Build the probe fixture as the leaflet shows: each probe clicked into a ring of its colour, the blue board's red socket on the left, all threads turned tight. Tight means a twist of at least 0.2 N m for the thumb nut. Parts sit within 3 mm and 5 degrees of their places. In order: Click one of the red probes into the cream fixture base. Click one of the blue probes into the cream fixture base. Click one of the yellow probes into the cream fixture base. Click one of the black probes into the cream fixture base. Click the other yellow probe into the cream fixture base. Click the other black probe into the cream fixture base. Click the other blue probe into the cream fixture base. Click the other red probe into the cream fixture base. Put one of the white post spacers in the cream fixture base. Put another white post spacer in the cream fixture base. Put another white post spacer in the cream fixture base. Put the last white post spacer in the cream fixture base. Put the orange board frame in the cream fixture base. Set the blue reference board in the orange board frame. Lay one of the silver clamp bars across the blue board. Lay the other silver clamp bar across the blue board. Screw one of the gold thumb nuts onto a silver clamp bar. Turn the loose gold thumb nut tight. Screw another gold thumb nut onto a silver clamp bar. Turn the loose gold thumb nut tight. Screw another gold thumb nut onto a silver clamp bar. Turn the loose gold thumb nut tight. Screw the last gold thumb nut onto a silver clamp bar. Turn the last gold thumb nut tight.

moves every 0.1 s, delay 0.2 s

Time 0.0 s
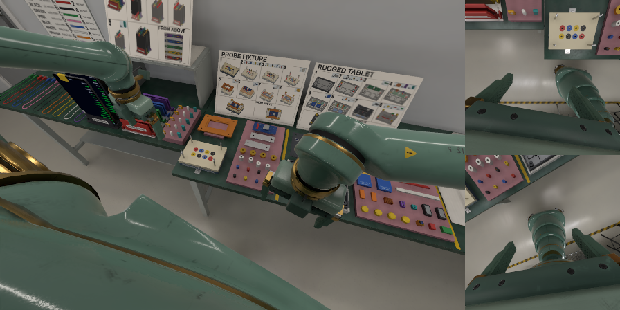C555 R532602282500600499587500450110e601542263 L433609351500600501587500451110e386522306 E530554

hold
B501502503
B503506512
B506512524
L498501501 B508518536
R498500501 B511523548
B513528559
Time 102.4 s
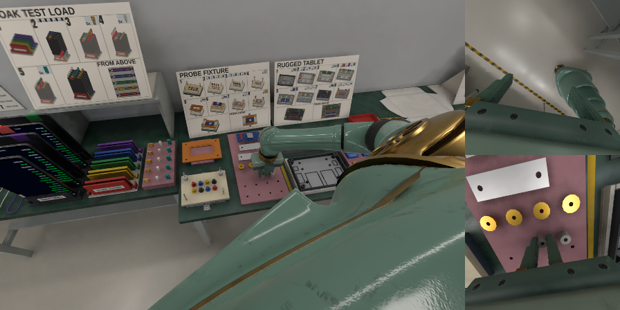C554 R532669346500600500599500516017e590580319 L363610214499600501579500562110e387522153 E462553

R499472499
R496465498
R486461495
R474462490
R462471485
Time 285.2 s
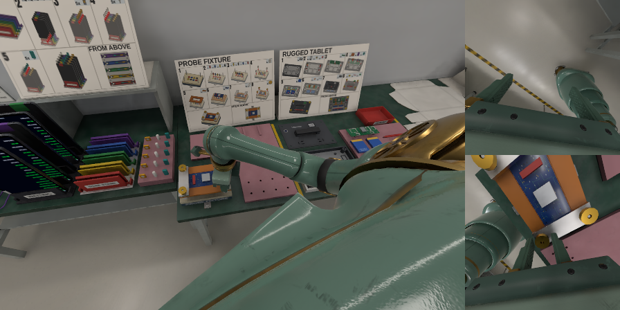C554 R495641320500600500494500600033e564603308 L366609211499600501579500562110e388512157 E462553

R500500500500442500500
R500500500500442500500e500500499
R501499500500442500500
R501500499500442500500e500501499
R500500500500442500500
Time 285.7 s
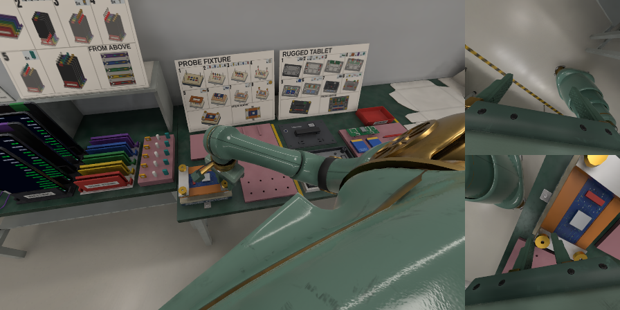C554 R495641320500600500411500546033e564603308 L365609211499600501579500562110e388512157 E462553

R500500500500442500500e500501499
R500499500500443500500
R500499499500443500500e500500499
R500499500500442500500
R500500500500442500500e501500499
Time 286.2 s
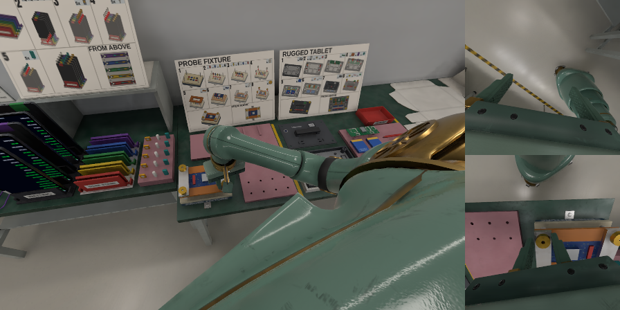C554 R495640320500600500415500447033e564602308 L365609211499600501579500562110e388512157 E462553

R501500500500445500500
R501500499500458500500e501501499
R500500500500476500466
R500500500500489500500
hold
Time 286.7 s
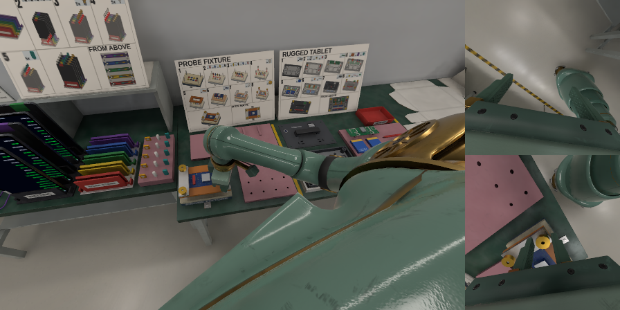C554 R495641320500600500488500401033e564602308 L365609211499600501579500562110e388512157 E462553

hold
hold
hold
R500499500500524500500
R500499500500548500500e500501499
R500499500500559501500
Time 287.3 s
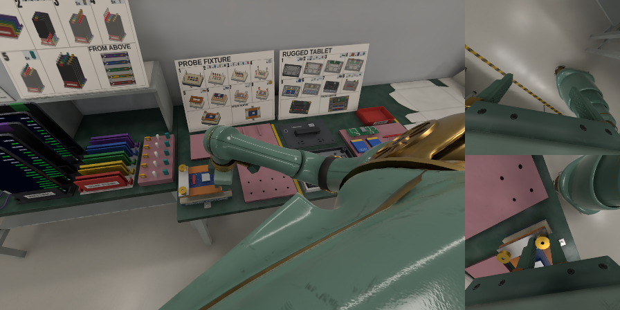C554 R495641320500600500491500400025e564602309 L365609211499600501579500562110e388512157 E462553

R500499501500559501500e500502498
R500499501500558500500
R500499501500559500500e499501499
R501500501501559500500
R501500501501559500500e500501498
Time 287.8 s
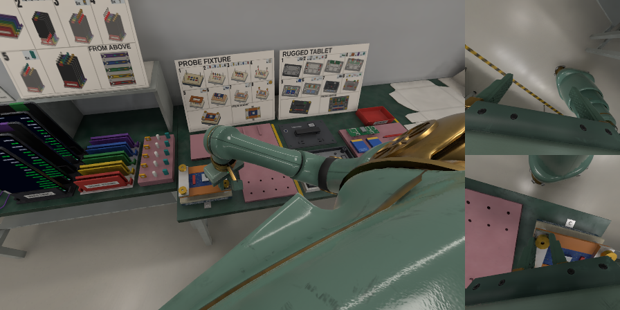C554 R495640320500600500410500457025e564602308 L366609211499600501579500562110e388512157 E462553

R501499501500559500500
R501499501500559500500e499501498
R501499501500559500500
R501500501501560500500e500501498
R502500501501559500500
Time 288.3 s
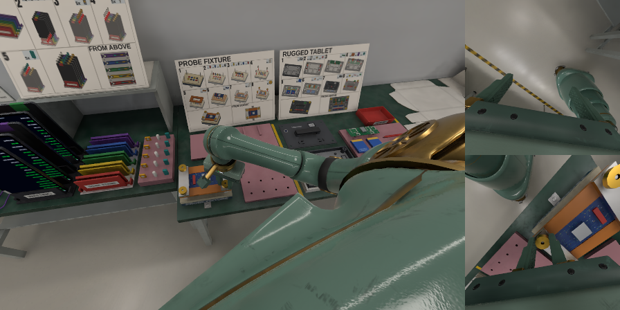C554 R495641320500600500418500558025e564603307 L366609211499600501579500562110e388512157 E462553

R502499500500559500500e500501499
R501499500500560500500
R501499500500560500500e499501498
R501499500500559500500
R501499500500559500500e499501498
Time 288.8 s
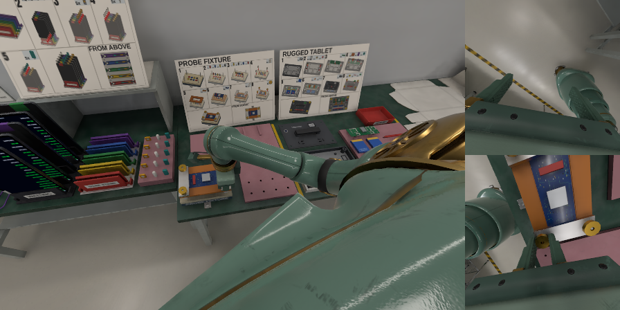C554 R495641320500600500511500599024e564603307 L366609211499600501579500562110e389512157 E462553

R501499500500559500500
R501499500500559500500e500501499
R501499500500559501500
R501499500500559500500e500501498
R501499500500559500500
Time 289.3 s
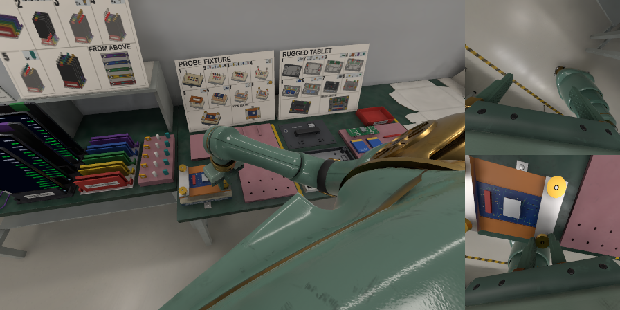C554 R495641320500600500592500538024e564604307 L366609211499600501579500562110e388512157 E462553

R501499500501556500500e500501498
R501499500501542500500
R501499500500525500510
R501499500500512500500
R501500500
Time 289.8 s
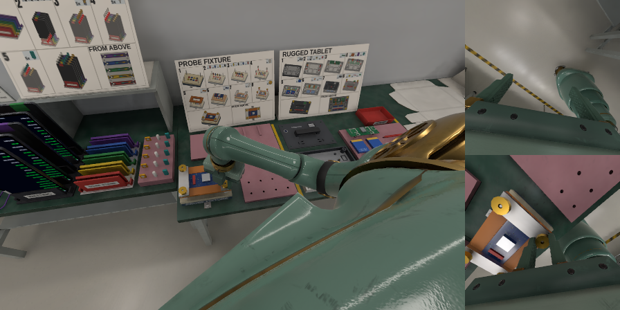C554 R495641320500600500588500452029e563604306 L365609211499600501579500562110e388512157 E462553

hold
hold
hold
R500500500500476500500e500501499
R500500500500453500500
R500499500500442500500e500500500
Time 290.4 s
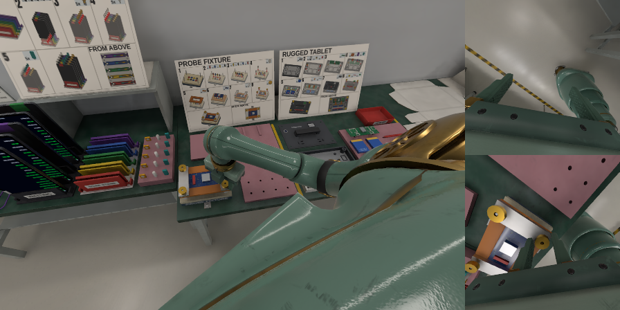C554 R495641320500600500586500448034e563604306 L365609211499600501579500562110e388512157 E462553

R500499500500443500500
R500500499500442500500e500501500
R500500500500443500500
R500500500500442500500e500500500
R501499500500443500500
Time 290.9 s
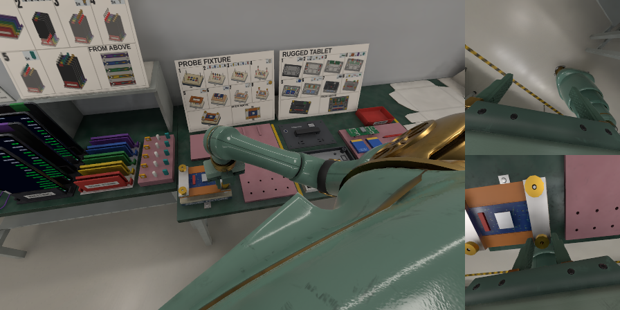C554 R495641320500600500589500546034e564603307 L365609211499600501579500562110e388512157 E462553

R501500499500442499500e500500500
R500500500500442499500
R500500500500442500500e499500500
R500499501500442500500
R501499500500442500500e500500500
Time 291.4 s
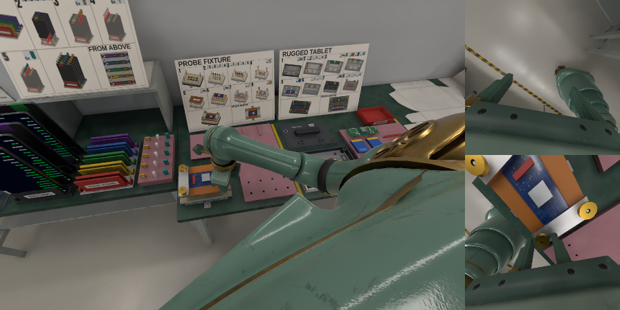C554 R495641320500600500505500600034e564603307 L365609211499600501579500562110e388512157 E462553

R501499500500443500500
R500500499500442500500e500500499
R500500500500443500500
R500500500500442500500e500500500
R500499501500442500500
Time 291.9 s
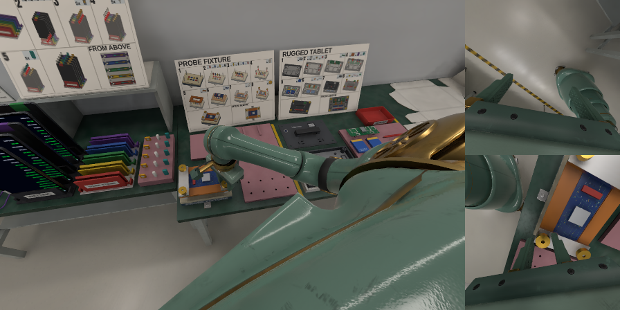C554 R495641320500600500416500555034e564603308 L365609211499600501579500562110e388512157 E462553

R500500500500443500500e500501500
R501500500500443500500
R500500499500442500500e500501499
R500499500500442500500
R500500499500442500500e500500499
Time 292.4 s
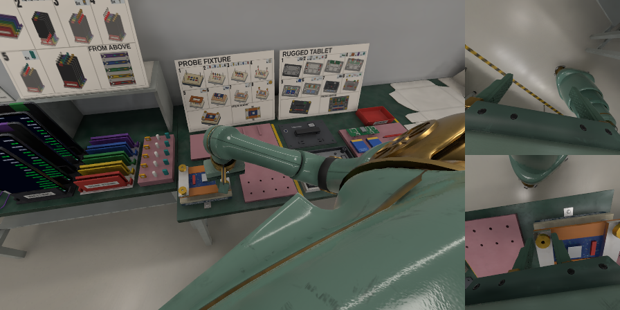C554 R495641320500600500410500456034e564602309 L366609211499600501579500562110e388512157 E462553

R501500500500445500500
R500500499500459500500
R500499500500475500466e500501499
R500499500500489500500
hold
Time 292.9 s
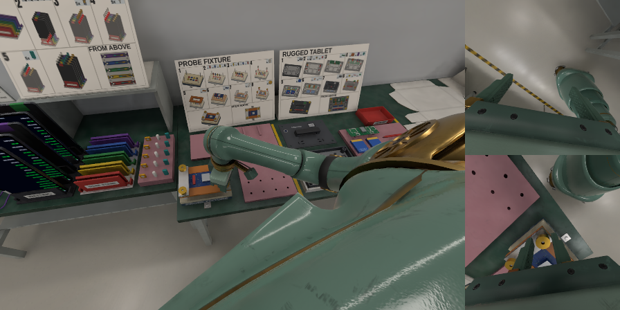C554 R495641320500600500477500403034e564602309 L365609211499600501579500562110e388512157 E462553

hold
hold
hold
R500500500500523500500
R500500500500546500500e500500499
R501500500500558500500
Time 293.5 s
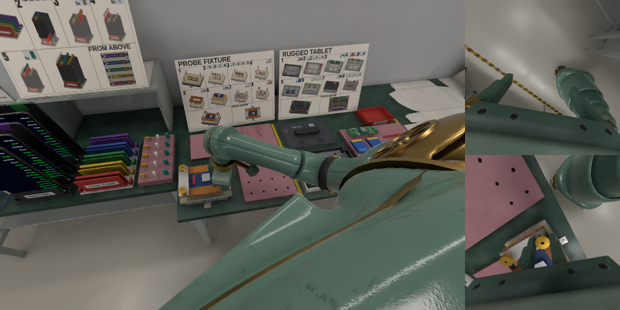C554 R495641320500600500481500402026e564602309 L365609211499600501579500562110e388512157 E462553

R501500500500557501500e500502498
R501500501500558500500
R501500501500558500500e499502498
R501500501500558500500
R501500501501558500500e500501497
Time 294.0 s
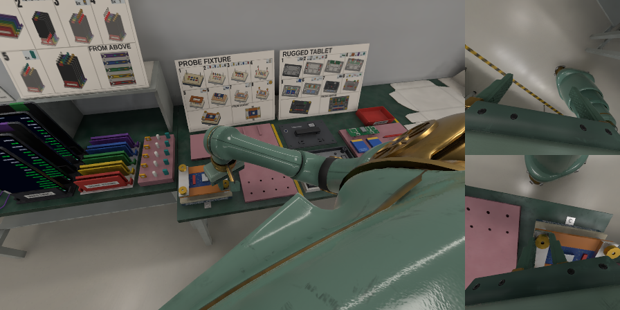C554 R495641320500600500406500465026e564602308 L366609211499600501579500562110e389512157 E462553

R501500501501558500500
R501500501501558500500e500501498
R501500501500557500500
R502500501500557500500e500502498
R502500501500558500500
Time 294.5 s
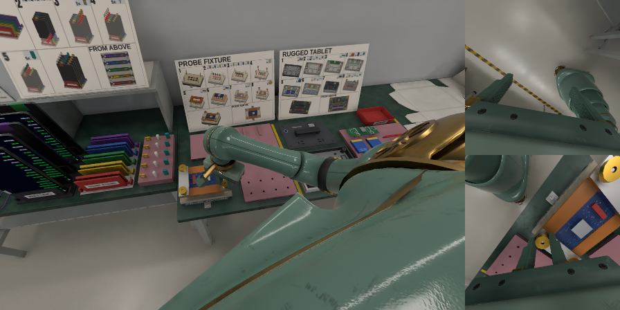C554 R495641320500600500423500563026e564603308 L365609211499600501579500562110e388512157 E462553

R502500500500558500500e500501498
R502500500500558500500
R502500500500558500500e500501498
R502500500500558500500
R502500500500558500500e499502498
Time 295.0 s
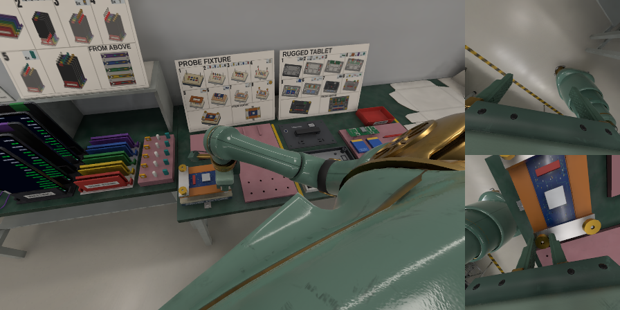C554 R495641320500600500515500599025e564603307 L366609211499600501579500562110e388512157 E462553

R502500500500558499500
R502500500500557500500e499501498
R501500500500558500500
R501500500500558500500e499501497
R501500500500558500500
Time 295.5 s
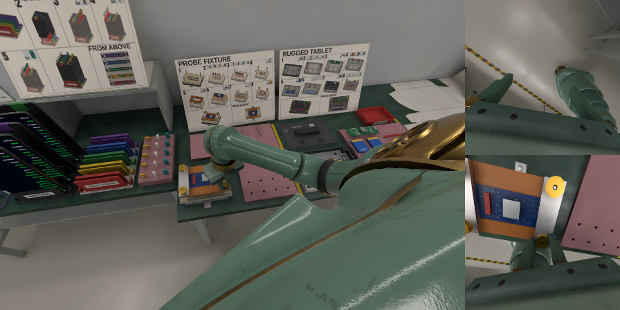C554 R495641320500600500593500537025e564604306 L366609211499600501579500562110e389512157 E462553

R501500500500555500500e500502497
R501500500500541500500
R501500500500525500510
R501500500500511500508
hold
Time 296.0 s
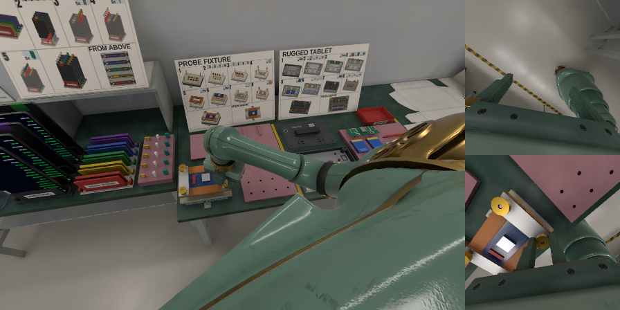C554 R495641320500600500587500452026e563604306 L366609211499600501579500562110e388512157 E462553

R500499500500500500500
hold
hold
hold
R501500499500477500500e500501498
R501500499500454500500
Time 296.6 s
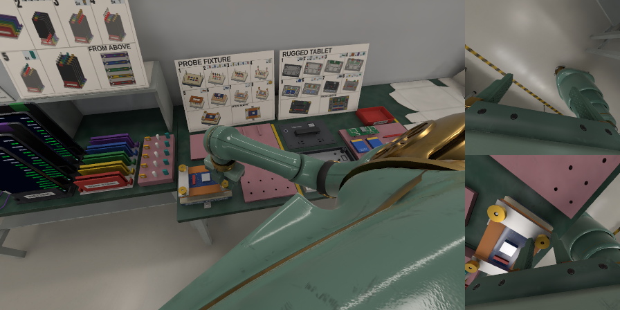C554 R495641320500600500585500447033e563604306 L365609211499600501579500562110e388512157 E462553

R500500500500443500500e500500500
R500499501500442500500
R500500500500442500500e500500501
R500500500500442500500
R500500499500442500500e500500500
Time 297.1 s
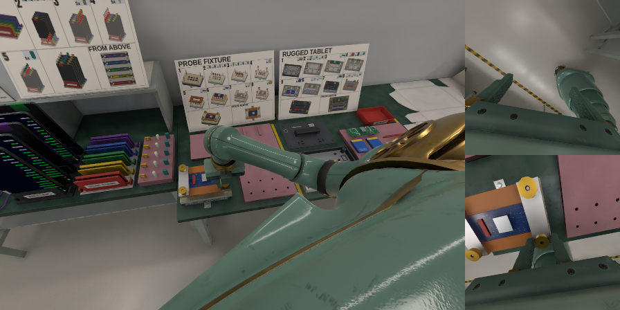C554 R495641321500600500593500536033e564604306 L365609211499600501579500562110e388512157 E462553

R500499500500442500500
R500500499500442500500e500500500
R500500500500442499500
R501500500500442499500e500500500
R501499501500442500500
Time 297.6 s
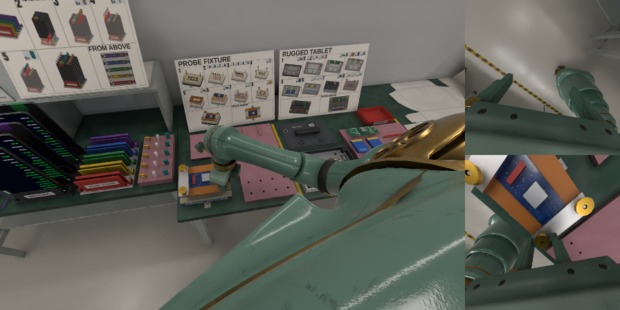C554 R495641320500600500516500599033e564603307 L366609211499600501579500562110e388512157 E462553

R500499500500443500500e501500499
R500500500500443500500
R500500500500442500500e500500500
R500500500500442500500
R500499500500442500500e501500500
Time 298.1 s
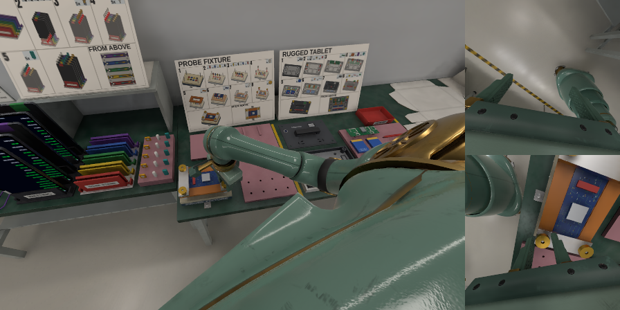C554 R495641321500600500423500564033e564603308 L365609211499600501579500562110e388512157 E462553

R501499500500442500500
R501500499500442500500e501500500
R500500500500442500500
R500500500500442500500e500500500
R500499500500442500500
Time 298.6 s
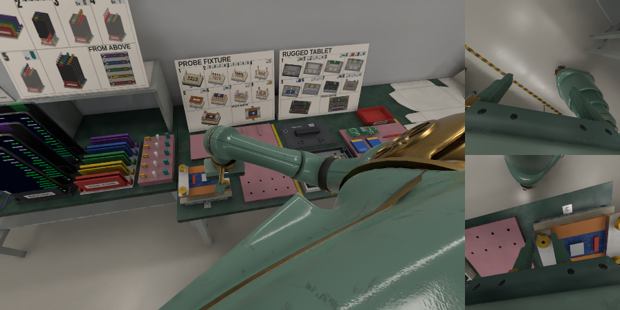C554 R495641320500600500406500465033e564602308 L365609211499600501579500562110e388512157 E462553

R500500499500442500500e501500500
R500500500500446500500
R500500500500459500500e500500499
R500499500500475500467
R501500499500489500500
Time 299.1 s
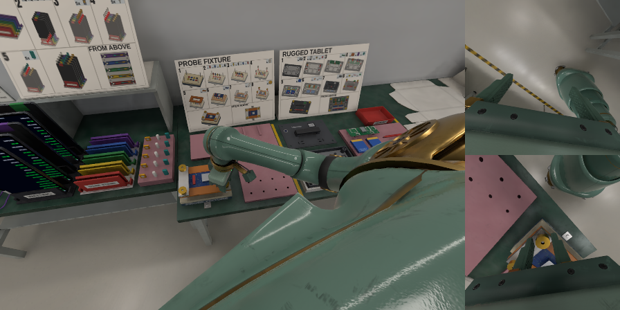C554 R495641320500600500473501404033e564602309 L366609211499600501579500562110e388512157 E462553

R501500500500497500500
hold
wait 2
R501500500500523500500
R501500500500546500500e500502498
R501500500500557500500
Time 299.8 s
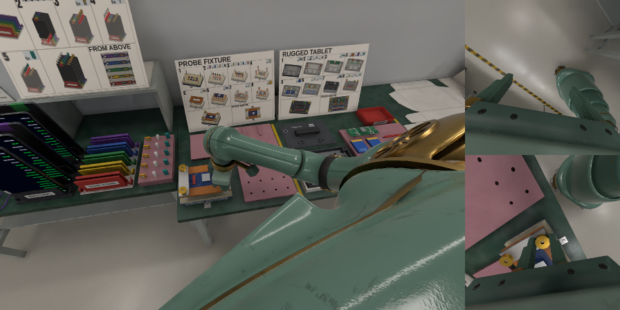C554 R495641320500600500480500402026e564602309 L365609211499600501579500562110e388512157 E462553

R501500500500559500500e500502497
R501500500500558501500
R501500500500558501500e500502498
R501500500500558500500
R501500500500558500500e499501498
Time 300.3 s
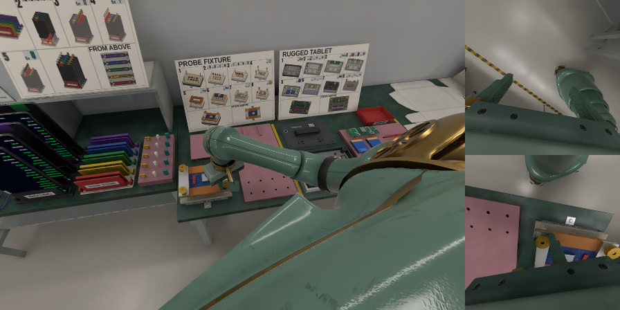C554 R495641320500600500406500465026e564603308 L365609211499600501579500562110e388512157 E462553

R501500500500558500500
R501500500500558500500e499502497
R501500500500558500500
R501500500500557500500e500502498
R501500500500558500500
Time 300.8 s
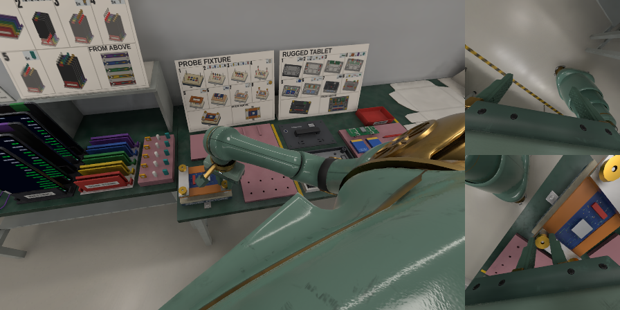C554 R495641320500600500423500564026e564603307 L366609211499600501579500562110e388512157 E462553

R501500500500558500500e500502497
R501500500500558500500
R501500500500558500500e500502497
R501500500500558500500
R501500500501558500500e500502497
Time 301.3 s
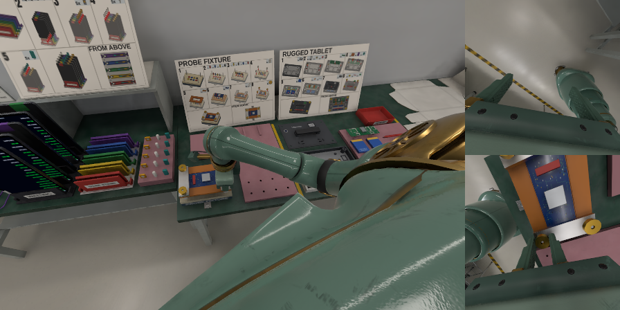C554 R495641320500600500516500599026e563604307 L366609211499600501579500562110e388512157 E462553

R501500500501558500500
R501500500500558500500e500502497
R501500500500557500500
R501500500500558500500e500502497
R501500500500558500500
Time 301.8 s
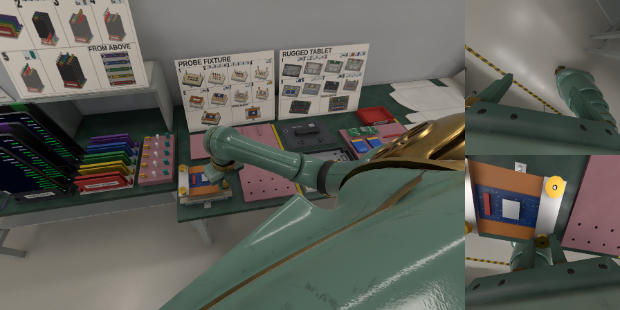C554 R495641320500600500593500536026e563604306 L366609211499600501579500562110e388512157 E462553

R501500500500556500500e500502497
R501500500500541500500
R501500500500524500510
R501500500500511500508
hold
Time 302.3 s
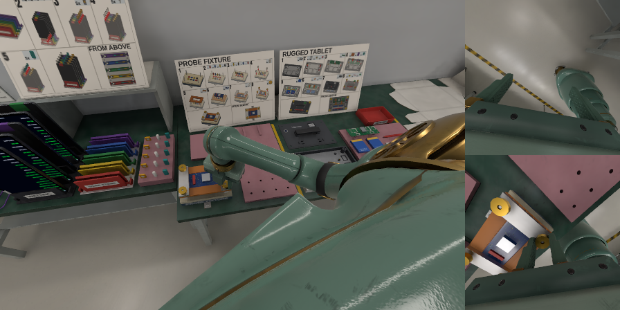C554 R495641320500600500587500451026e563604305 L366609211499600501579500562110e388512157 E462553

hold
R500499500500500500500
hold
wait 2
R500500499500477500500e500501498
R500500499500454500500
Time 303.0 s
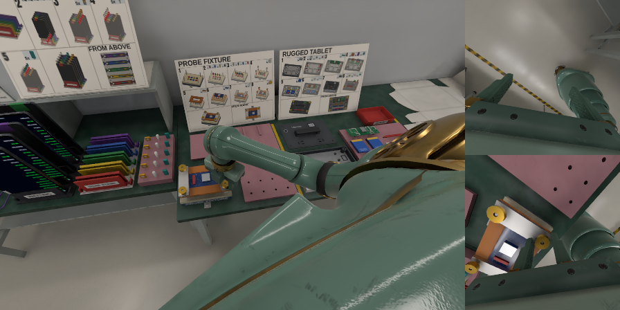C554 R495641320500600500584500446034e563604306 L365609211499600501579500562110e388512157 E462553

R500500500500443500500e501500500
R500499501500442500500
R501500500500442500500e501499501
R501500500500442500500
R500500499500442500500e500500500
